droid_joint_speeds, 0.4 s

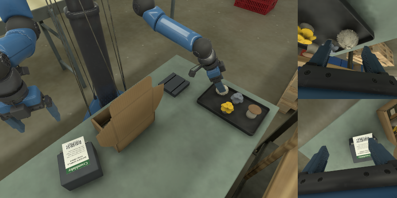R joints 3 13 99 0 -111 -3, 504 -236 1021, 0 0 -100, 0 100 0, 94. L joints 26 7 75 -23 -55 43, 491 494 886, 27 49 -83, -87 49 0, 71. Torso joints 845. Base. Camera 907 -26 1476, -60 23 -77, 38 93 -2

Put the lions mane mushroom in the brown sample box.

[0.00, 0.00, -0.01, 0.00, 0.00, 0.00, 0.00, 0.04, 0.15, -0.37, -0.05, 0.22, 0.06, 0.24, 0.000, 0.000, 0.000, 0.000]
